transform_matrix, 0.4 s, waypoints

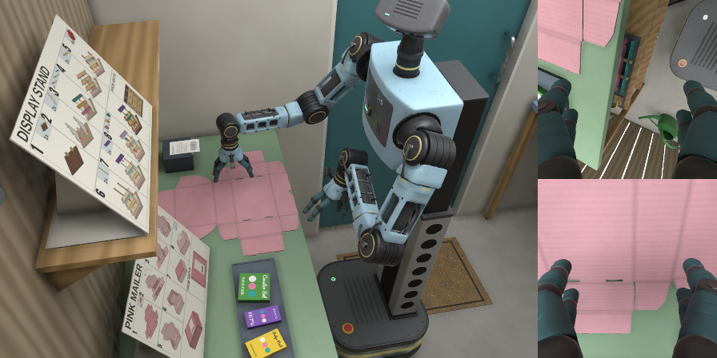R 538 -215 897, 0 0 -100, 100 1 0, 112, tips 19 -66 131, 19 66 131, -19 66 131, -19 -66 131. L 260 47 918, 35 9 -93, -91 -21 -36, 112, tips 19 66 131, 19 -66 131, -19 -66 131, -19 66 131. Base. Camera 569 1006 2068, -9 -70 -70, -99 15 -2
right matrix: -0.006 1.000 -0.002 0.538 1.000 0.006 -0.003 -0.215 -0.003 -0.002 -1.000 0.897; gripper: 0.112; thumb: 0.019 -0.066 0.131; index: 0.019 0.066 0.131; middle: -0.019 0.066 0.131; ring: -0.019 -0.066 0.131
left matrix: 0.229 -0.908 0.352 0.260 -0.973 -0.209 0.094 0.047 -0.011 -0.364 -0.931 0.918; gripper: 0.112; thumb: 0.019 0.066 0.131; index: 0.019 -0.066 0.131; middle: -0.019 -0.066 0.131; ring: -0.019 0.066 0.131
base: 0.000 0.000 0.000

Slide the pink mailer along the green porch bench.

left matrix: 0.011 -0.882 0.472 0.241 -1.000 -0.010 0.004 0.012 0.001 -0.472 -0.882 0.921
